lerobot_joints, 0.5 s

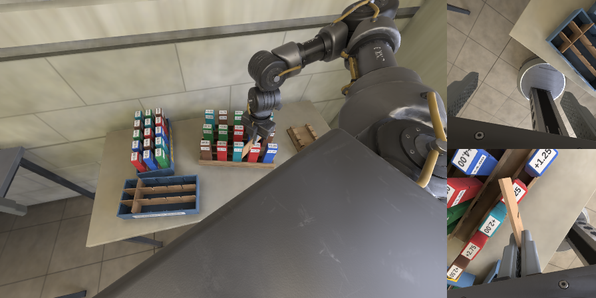R joints 95 58 -115 133 -73 -12 -122, 363 -359 1073, 0 -1 -100, -97 -25 0, 2. L joints 127 48 -123 126 -73 18 164, 430 329 1237, 0 0 -100, 0 -100 0, 110. Torso joints 937. Base. Head -35 57. Camera 107 -40 1619, 44 -31 -84, -57 -82 0
{"right_j1.pos": 95.5, "right_j2.pos": 58.2, "right_j3.pos": -115.0, "right_j4.pos": 132.7, "right_j5.pos": -73.3, "right_j6.pos": -11.5, "right_j7.pos": -122.3, "right_grip.pos": 2, "left_j1.pos": 127.4, "left_j2.pos": 47.7, "left_j3.pos": -122.5, "left_j4.pos": 126.0, "left_j5.pos": -73.0, "left_j6.pos": 17.6, "left_j7.pos": 163.9, "left_grip.pos": 100, "t1.pos": 936.8, "forward.pos": 0.0, "left.pos": 0.0, "turn_left.pos": 0.0, "pan.pos": -34.7, "tilt.pos": 57.3}

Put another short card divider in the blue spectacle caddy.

{"right_j1.pos": 93.3, "right_j2.pos": 32.1, "right_j3.pos": -113.6, "right_j4.pos": 126.9, "right_j5.pos": -70.7, "right_j6.pos": -10.6, "right_j7.pos": -118.3, "right_grip.pos": 0, "left_j1.pos": 127.3, "left_j2.pos": 47.7, "left_j3.pos": -122.6, "left_j4.pos": 126.0, "left_j5.pos": -72.9, "left_j6.pos": 17.4, "left_j7.pos": 163.8, "left_grip.pos": 100, "t1.pos": 937.6, "forward.pos": -0.1, "left.pos": 0.0, "turn_left.pos": 0.0, "pan.pos": -34.6, "tilt.pos": 57.3}
